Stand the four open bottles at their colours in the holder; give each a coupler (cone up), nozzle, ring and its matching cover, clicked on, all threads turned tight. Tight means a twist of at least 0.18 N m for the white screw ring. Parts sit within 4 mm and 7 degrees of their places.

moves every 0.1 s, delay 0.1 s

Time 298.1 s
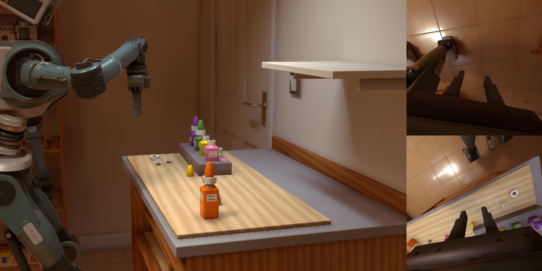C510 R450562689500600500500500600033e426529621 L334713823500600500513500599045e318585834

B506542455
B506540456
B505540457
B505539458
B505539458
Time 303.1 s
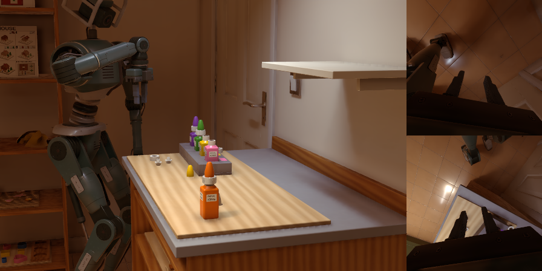C510 R445562771500600500555500584033e386529727 L421713947500600500566500575045e415585964

B505540500
B505539500
B504539499
B504538499
B504536500
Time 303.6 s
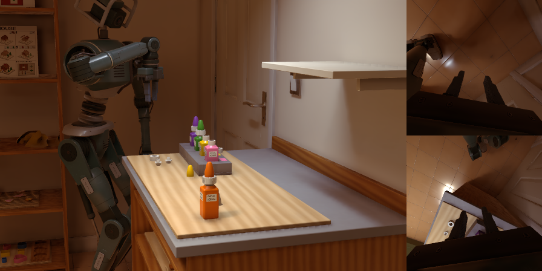C510 R453562788500600500555500583033e394529747 L429713964500600500566500575045e424585983

B504535500
B503534499
B503532499
B503530500
B503528500
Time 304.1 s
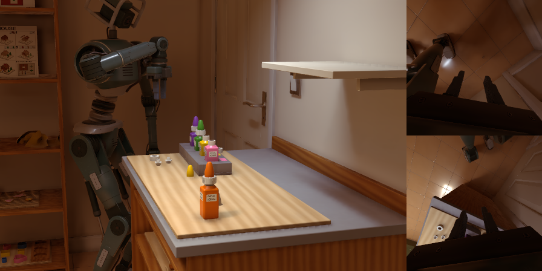C510 R460562807500600500555500583033e402529764 L438713983500600500566500575045e432585999

B503526500
B503523499
B502521499
B502518500
B501516500
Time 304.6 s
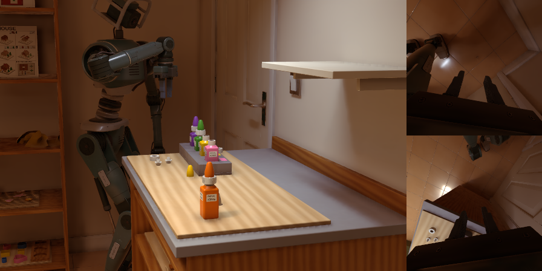C510 R466562818500600500555500583033e407529776 L443713994500600500566500575045e438585999

B501513500
B501511500
B501507500
B501504500
hold
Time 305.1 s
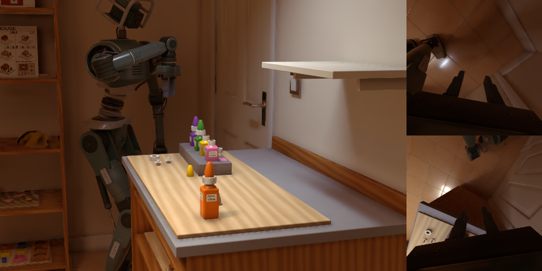C510 R468562824500600500555500583033e410529782 L446713999500600500566500575045e440585999

hold
hold
R504500513500497500500 L505500497500504500497
R508500528500493500500 L511500495500509500500
R512500542500489500500 L517500493500513500500
R514500550500487500500e543490515 L519500492500516501500
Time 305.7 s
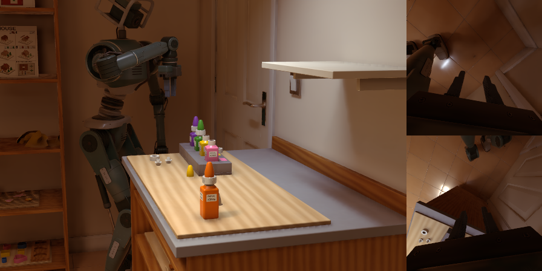C510 R470562829500600500551500586033e415529783 L448713999501600500571500571042e443586999

R514500555500485500500e548488520 L520500490501517501500
R515499554501486500500e547489525 L519500491501516500500
R515500554501486500500e544486527 L515500491500513500500
R515500554501486500500e543486532 L512500494500510500500
R515500554500486500500 L506499497500505500500
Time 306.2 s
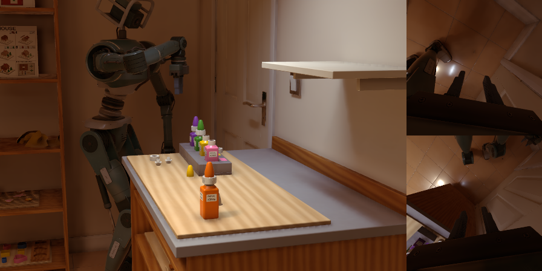C510 R478562857500600500528500596033e440524795 L458713994500600500588500548042e453586999

R514500554500486500500
R514500553501486500500 L500500500
R514500551501486500500
R512500541501489499500
R509500530501492499500
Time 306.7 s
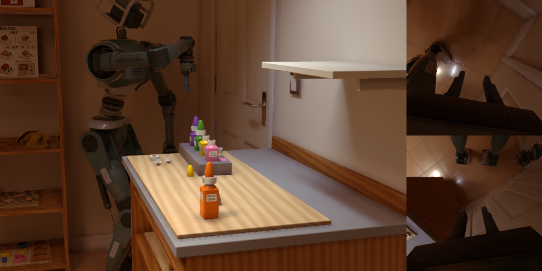C510 R486562885499600500502500600033e461521816 L459713993500600500590500544042e454586999

R504500514
R501500504
R500500500500500500500
hold
hold
R500502500 L500502500
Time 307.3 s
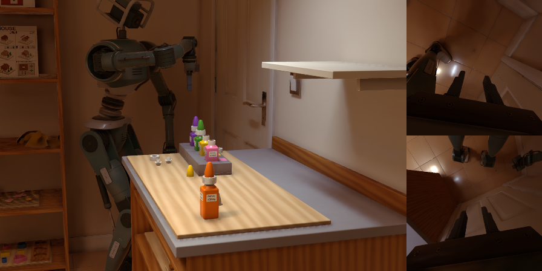C510 R489562893500600500495500600033e465521824 L459713993500600500590500544042e454586999

R500506500e499504499 L500506500e500506500
R500511500e499510499 L500511500e500511501
R500515500e499515499 L500516501e500516502
R500518500e500519500 L500519501e500519501
R500523500e500523499 L500523500e500522499
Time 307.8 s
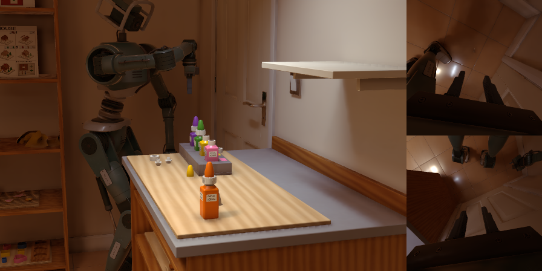C510 R489567893500600500495500600033e465524824 L459717993500600500590500544042e454590999

R500527500e500525499 L500526500e500525496
R500527500e500525499 L500527500e500526495
R500524500e500523500 L500524500e500523498
R500520500e500520500 L501520500e500521501
R500520500e500521500 L501520499e500521501
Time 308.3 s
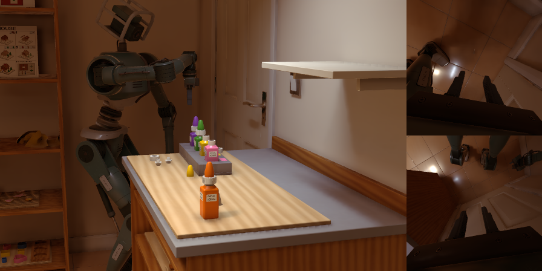C510 R489580893500600500495500600033e465537823 L459730994500600500590500544042e454603999

R500522500e500522500 L500522500e500522500
R500522500e500522500 L499522500e500522499
R500521500e500520500 L500521500e500521500
R500521500e500521500 L500521499e500521500
R500521500e500521500 L500521500e500521501
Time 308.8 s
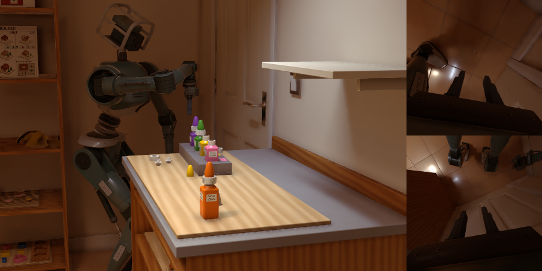C510 R489591893500600500495500600033e465548823 L459742993500600500590500544042e454614999

R500521500e500522500 L500521500e500521500
R500520500e500521500 L500520500e500520500
R500520500e500520500 L500520500e500520500
R500521500e500520500 L500521500e500521500
R500520500e500520500 L500520500e500520501
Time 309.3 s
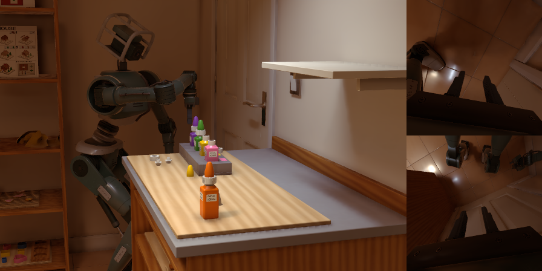C510 R489602893500600500495500600033e465560823 L459753993500600500590500544042e454626999

R500520500e500520500 L500520500e500520501
R500520500e500520500 L500520500e500520501
R500522500e500522500 L500522500e500522499
R500521500e500522500 L500521500e500521500
R500520500e500521500 L500520500e500520501
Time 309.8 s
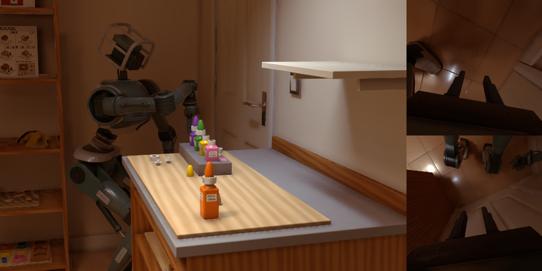C510 R489614893500600500495500600033e465571823 L459764993500600500590500544042e454637999

R500520500e500520500 L500520500e500520501
R500521500e500521500 L500521500e500521501
R500520500e500521500 L500520500e500521501
R500518500e500520500 L500518501e500519502
R500515500e500517500 L500515501e500516504
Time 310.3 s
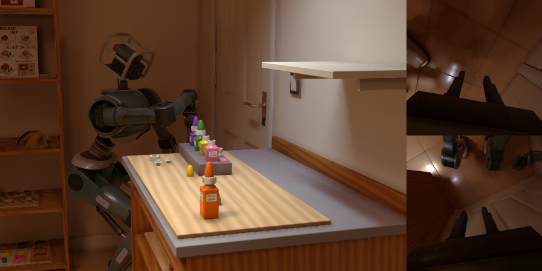C510 R489625893500600500495500600033e465582823 L459775993500600500590500544042e454648999

R500511500e500513500 L500511500e500512504
R500506500 L500506500e500507502
hold
hold
hold
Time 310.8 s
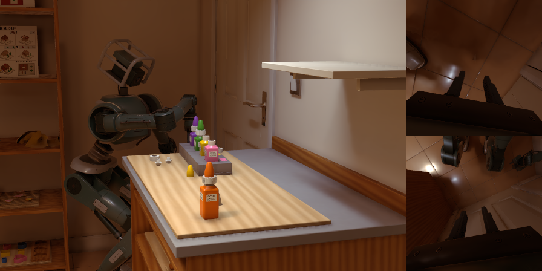C510 R489629893500600500495500600033e465588823 L459780994500600500590500544042e454653999

L498501501 B502500500
L496501503 B505499500
L493501505 B508497500
L491500507 B510496500
L490500508 B512496500
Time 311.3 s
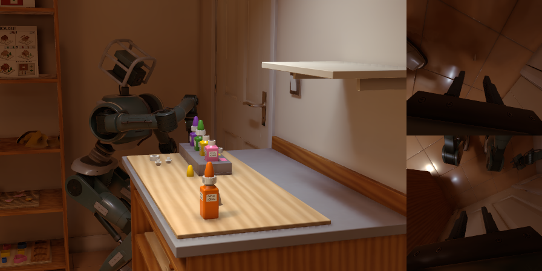C510 R491629892500600500495500600033e466588822 L459780994500600500590500544042e455653999

L490500508 B512496500
L490501508 B512496499
L492500506 B510496499
L495500504 B507498500
L497500502
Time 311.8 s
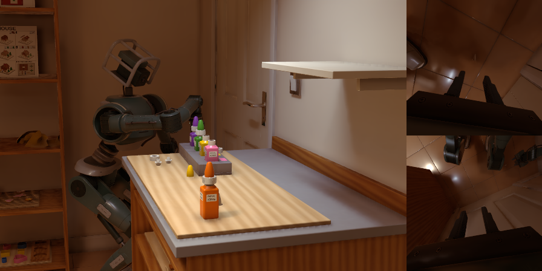C510 R496630887500600500495500600033e471588818 L459780993500600500590500544042e457652999

L499501501
hold
hold
hold
R500502500 L500502500
R500508500e500508500 L500508500e500508500
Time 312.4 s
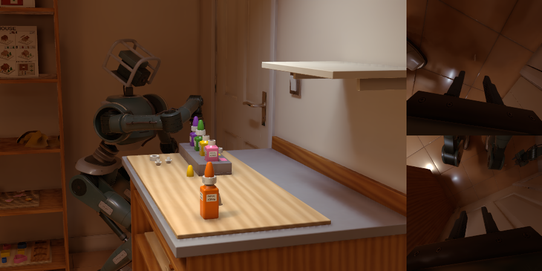C510 R496630888500600500495500600033e472588818 L459780994500600500590500544042e457652999

R500515500e500515500 L500515500e500515501
R500521500e500521500 L500521500e500521500
R500524500e500523500 L500525501e500524496
R500526500e500524500 L500526500e500525496
R500525500e500523500 L500524499e500524498
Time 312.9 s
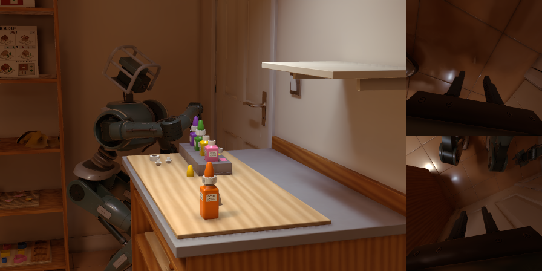C510 R496640887500600500495500600033e472596818 L459790994500600500590500544042e457661999

R500522500e500522500 L500522500e500522500
R500521500e500521500 L500521500e500521501
R500522500e500522500 L500522500e500522500
R500521500e500522500 L500521500e500521500
R500520500e500520500 L500520499e500520501
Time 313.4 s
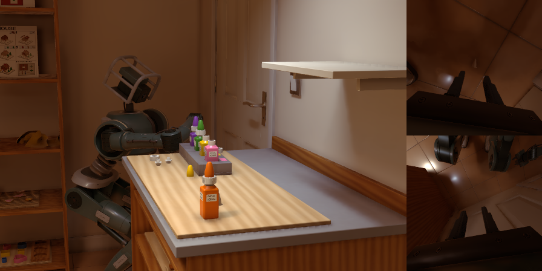C510 R496652887500600500495500600033e472608818 L459802994500600500590500544042e457673999

R500521500e500521500 L500521500e500521501
R500522500e500522500 L499522500e500522500
R500521500e500522500 L500521500e500521500
R500517500e500519500 L500517500e500518503
R500511500e500514501 L500511500e500513506
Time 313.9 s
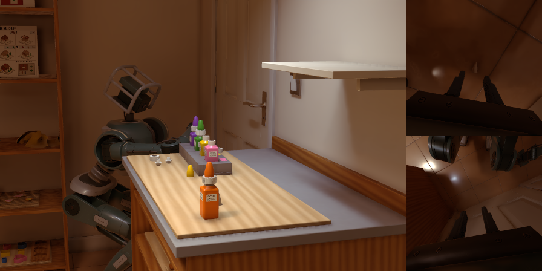C510 R496663887500600500495500600033e472619818 L459814993500600500590500544042e457684999

hold
hold
hold
R500502500
hold
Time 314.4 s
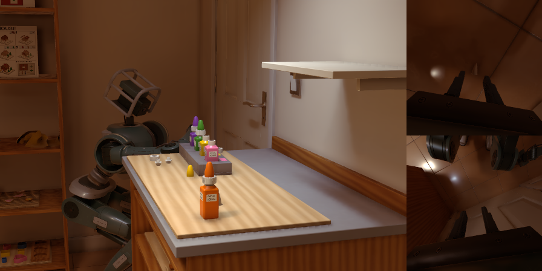C510 R496664887500600500495500600033e472623818 L459815994500600500590500544042e457687999

L500503500500500500494
L501509501500499500500
L501515502
L500518501
L500517500500499500500
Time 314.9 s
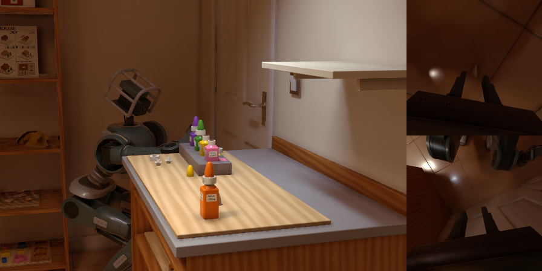C510 R496665888500600500495500600033e472623818 L459820994500600500589500545036e457690999

L500516500
L500512500500500500500
L500506500
hold
hold
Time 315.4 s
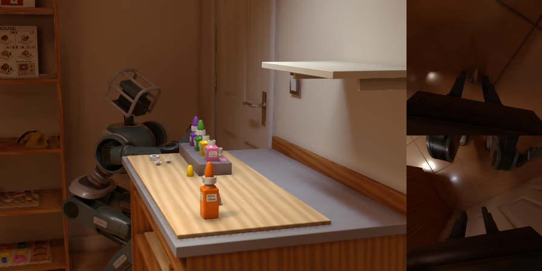C510 R496665887500600500495500600033e472623818 L460826994500600500589500546036e457696999

hold
L500502500
L500503501
L501504500
L501504501
L501505500
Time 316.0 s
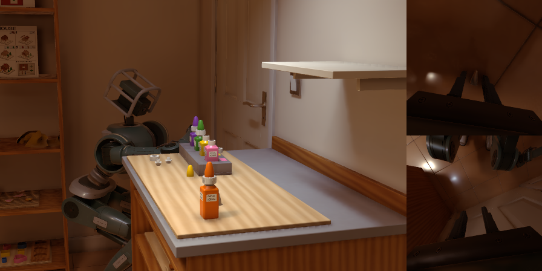C510 R496665887500600500495500600033e472623818 L460827994500600500589500546036e457697998

L501504500
L501503501
L500501501
L500500500
hold
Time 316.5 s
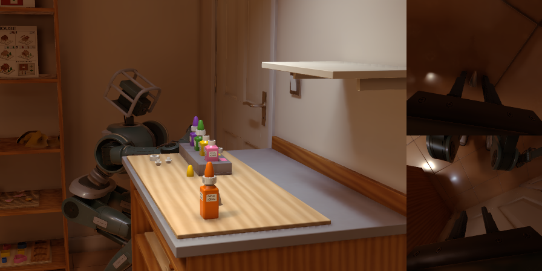C510 R496665887500600500495500600033e472623818 L460828995500600500589500546036e458698995

hold
hold
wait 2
L499499499500500500476
hold
hold
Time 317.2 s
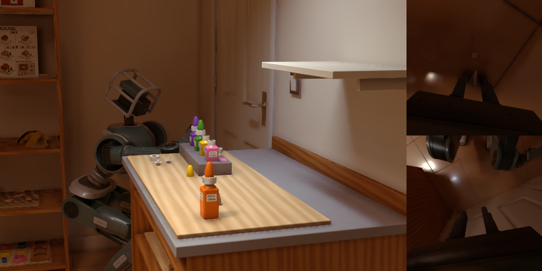C510 R496665887500600500495500600033e472623818 L460828994500600500589500545026e457698995

hold
hold
hold
L500500501500500500496
hold
hold
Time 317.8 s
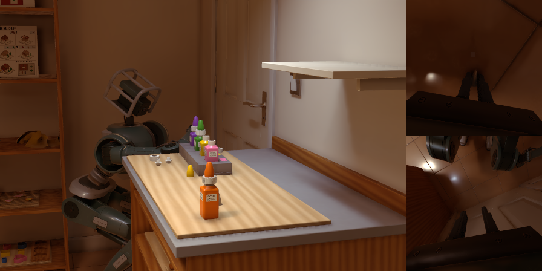C510 R496665887500600500495500600033e472623818 L460828995500600500589500545015e457698996

hold
R500499500 L500499500
R500497500e500497500 L500497500e500497501
R500494500e500493500 L500494500e500494500
R500490500e500490500 L500490500e500490499
R500487500e500487500 L500487500e500487499
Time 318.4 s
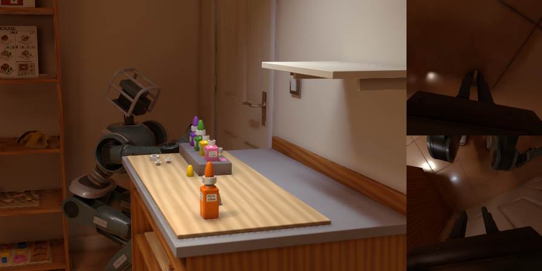C510 R496663888500600500495500600033e472622818 L460827995500600500589500545015e457697996

R500484500e500484500 L500484500e500484499
R500482500e500481500 L500481499e500481500
R500478500e500479500 L500478499e500478503
R500475500e500478500 L500475500e499475508
R500475500e500478500 L500475501e499475508
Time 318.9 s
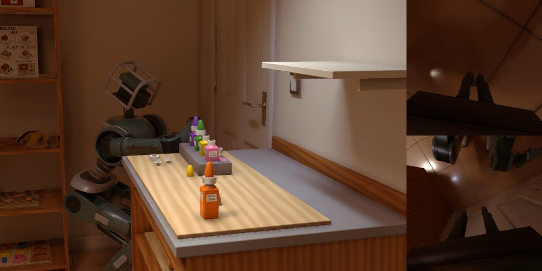C510 R496654887500600500495500600033e472612818 L460817994500600500589500545015e457687997

R500478500e500479500 L500477500e499477504
R500480500e500479500 L500479500e500479500
R500479500e500479500 L500479500e500479500
R500480500e500479500 L500480499e500480498
R500479500e500479500 L500479500e500479501
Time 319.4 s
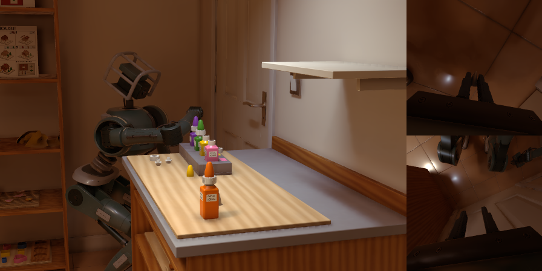C510 R496643888500600500495500600033e472601818 L460806995500600500589500545015e457675999

R500480500e500480500 L500480499e500480500
R500480500e500480500 L500480501e500480499
R500480500e500479500 L500479500e500479499
R500478500e500478500 L500478500e500478501
R500479500e500479500 L500479500e500479501
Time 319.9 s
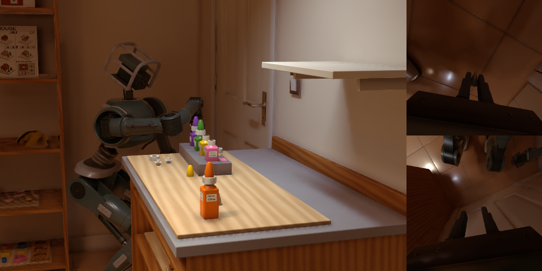C510 R496632888500600500495500600033e472590818 L460795995500600500589500545015e457664999

R500480500e500480500 L500480500e500480500
R500481500e500480500 L500480500e500480500
R500480500e500480500 L500480500e500480499
R500480500e500480500 L500480500e500480499
R500480500e500480500 L500480500e500480499
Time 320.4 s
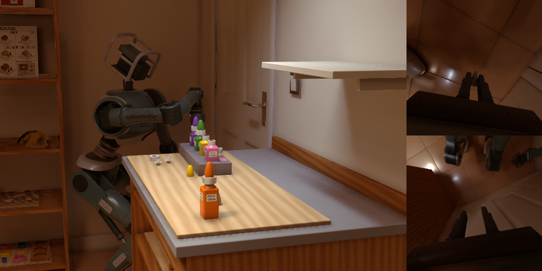C510 R496620888500600500495500600033e472578818 L460783995500600500589500545015e457653999

R500480500e500480500 L500480500e500480499
R500480500e500480500 L500480500e500480498
R500478500e500478500 L500478499e500478500
R500479500e500478500 L500479500e500479499
R500478500e500478500 L500478501e500478501
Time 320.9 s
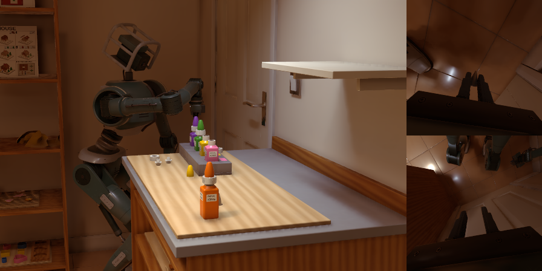C510 R496608888500600500495500600033e472567818 L460771994500600500589500545015e457642999

R500479500e500479500 L500479500e500479500
R500478500e500479500 L500478500e500478501
R500478500e500479500 L500478499e500478501
R500479500e500479500 L500479500e500479499
R500480500e500479500 L499480500e500480498
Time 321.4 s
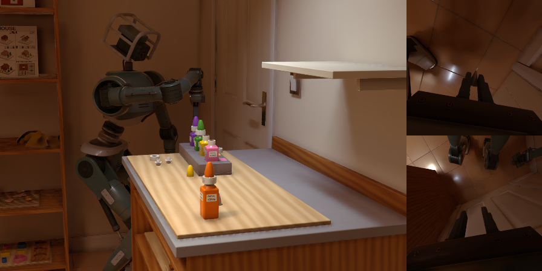C510 R496597888500600500495500600033e472556818 L460760994500600500589500546015e457630999

R500479500e500478500 L500479500e500479499
R500478500e500478500 L500478500e500478502
R500479500e500479500 L500479500e500479501
R500480500e500480500 L500480500e500480499
R500480500e500480500 L500480500e500480499
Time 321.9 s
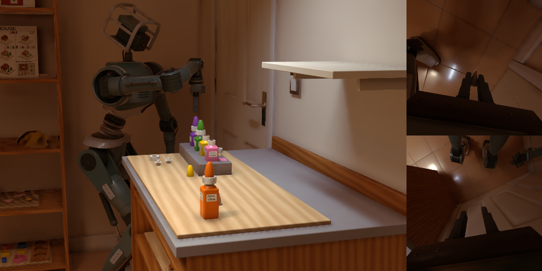C510 R496585888500600500495500600033e472544818 L460749995500600500589500545015e457619999

R500480500e500480500 L500480500e500480500
R500480500e500480500 L500480500e500480500
R500480500e500480500 L500479500e500479500
R500478500e500478500 L500478500e500478500
R500480500e500479500 L500480500e500480498
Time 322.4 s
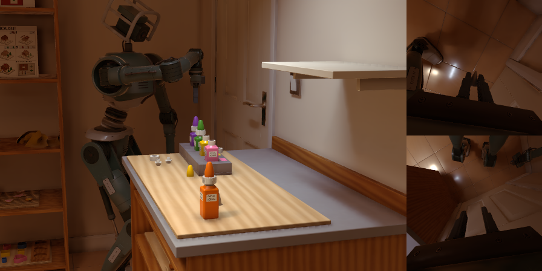C510 R496575888500600500495500600033e472534818 L460738994500600500589500545015e457608999

R500482500e500480499 L500483500e501482494
R500486500e500483499 L500486500e501485489
R500489500e500487499 L500489500e501488492
R500492500e500492500 L500492499e500492498
R500495500 L500495500e500495501
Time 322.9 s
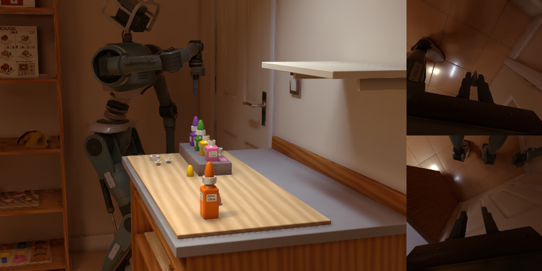C510 R496566888500600500495500600033e472524818 L460729994500600500589500545015e457599996

Le500498501
hold
hold
hold
B500498500
B500496500
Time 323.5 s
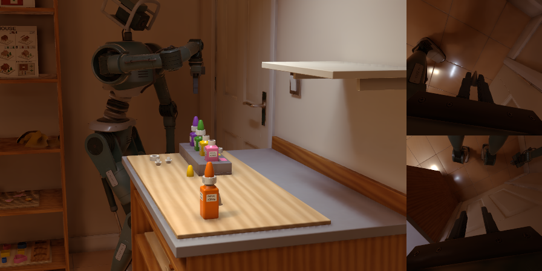C510 R496565888500600500495500600033e472523818 L460728994500600500589500545015e457598996

L500500500 B499494500
B499492500
B499489500
B499487500
B499485500
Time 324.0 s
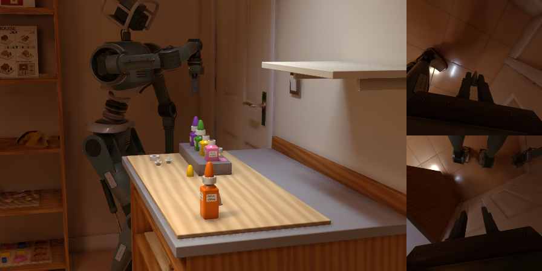C510 R495565884500600500495500600033e470523815 L458728991500600500589500545015e456598992

B499483500
B498481499
B498480499
B498478500
B498476500
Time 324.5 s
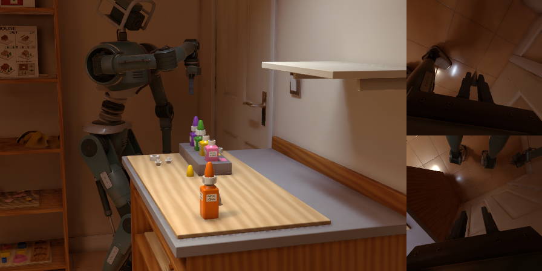C510 R491565876500600500495500600033e466523806 L455728983500600500589500545015e452598984

B498473500
B497472500
B497470500
B497470499
B497468499
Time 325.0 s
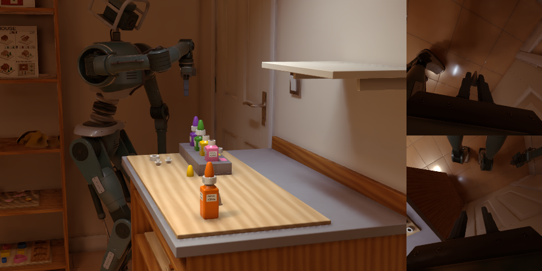C510 R485565862500600500495500600033e461523793 L449728969500600500589500545015e446598970

B497466500
B497465500
B497464500
B497463499
B497462499
